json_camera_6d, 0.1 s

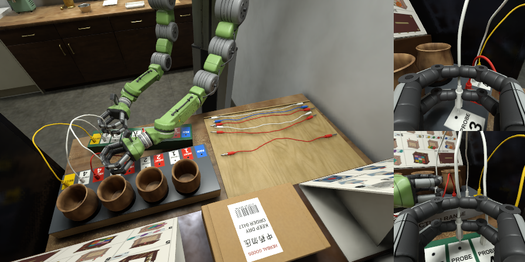R -360 2 758, -16 76 -63, -99 -10 13, 0, tips 19 -5 130, 18 6 130, -18 9 128, -18 -11 128. L -323 121 650, -78 52 -34, -62 -57 55, 0, tips 19 5 130, 18 -6 130, -18 -10 128, -18 10 128. Base. Camera 1544, -4 -66 -75
{"right": {"position": [-0.360, 0.002, 0.758], "rotation": [-0.032, -0.639, -0.768, -0.987, -0.103, 0.127], "gripper": 0.000, "thumb": [0.019, -0.005, 0.130], "index": [0.018, 0.006, 0.130], "middle": [-0.018, 0.009, 0.128], "ring": [-0.018, -0.011, 0.128]}, "left": {"position": [-0.323, 0.121, 0.650], "rotation": [-0.092, -0.636, -0.766, -0.618, -0.567, 0.545], "gripper": 0.000, "thumb": [0.019, 0.005, 0.130], "index": [0.018, -0.006, 0.130], "middle": [-0.018, -0.010, 0.128], "ring": [-0.018, 0.010, 0.128]}, "base": [0.000, 0.000, 0.000]}

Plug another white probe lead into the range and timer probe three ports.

{"right": {"position": [-0.360, 0.010, 0.763], "rotation": [-0.032, -0.639, -0.768, -0.987, -0.103, 0.127], "gripper": 0.000, "thumb": [0.019, 0.018, 0.109], "index": [0.018, -0.028, 0.096], "middle": [-0.018, -0.024, 0.099], "ring": [-0.018, 0.023, 0.099]}, "left": {"position": [-0.322, 0.130, 0.655], "rotation": [-0.093, -0.635, -0.767, -0.618, -0.567, 0.545], "gripper": 0.000, "thumb": [0.018, -0.018, 0.110], "index": [0.018, 0.027, 0.096], "middle": [-0.018, 0.023, 0.100], "ring": [-0.018, -0.022, 0.101]}, "base": [0.000, 0.000, 0.000]}
